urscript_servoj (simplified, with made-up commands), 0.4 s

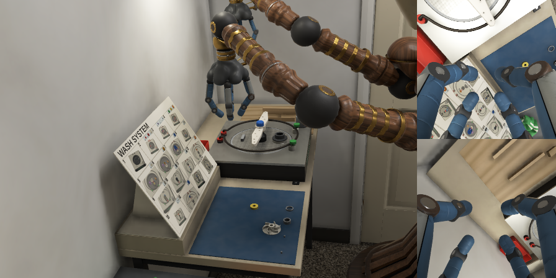R joints -15 121 79 54 69 115 43, 743 -420 1215, 0 1 -100, 0 100 1, 67, tips 0 -43 179, 44 0 178, 0 44 178, -44 0 178. L joints 33 112 -71 78 109 -112 58, 715 155 1133, 0 1 -100, -99 -10 0, 44, tips 0 32 179, 31 0 179, 0 -32 179, -31 0 179. Torso joints 96. Camera 507 1494 1679, 19 -88 -43, -98 -17 -10
right: servoj([-0.2655, 2.1133, 1.3860, 0.9473, 1.2074, 2.0150, 0.7557])
right: rq_move(167)
right: set_thumb([0.000, -0.043, 0.179])
right: set_index([0.044, 0.000, 0.178])
right: set_middle([0.000, 0.044, 0.178])
right: set_ring([-0.044, 0.000, 0.178])
left: servoj([0.5720, 1.9574, -1.2454, 1.3601, 1.8946, -1.9496, 1.0148])
left: rq_move(198)
left: set_thumb([0.000, 0.032, 0.179])
left: set_index([0.031, 0.000, 0.179])
left: set_middle([0.000, -0.032, 0.179])
left: set_ring([-0.031, 0.000, 0.179])
set_torso([0.096])

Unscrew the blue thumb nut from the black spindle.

right: servoj([-0.2684, 2.1161, 1.3884, 0.9540, 1.2022, 2.0077, 0.7522])
right: set_index([0.044, 0.000, 0.179])
right: set_middle([0.000, 0.044, 0.179])
right: set_ring([-0.044, 0.000, 0.179])
left: servoj([0.4674, 1.9152, -1.1775, 1.4069, 1.8672, -1.9927, 0.3472])
left: set_thumb([0.000, 0.031, 0.178])
left: set_ring([-0.032, 0.000, 0.179])
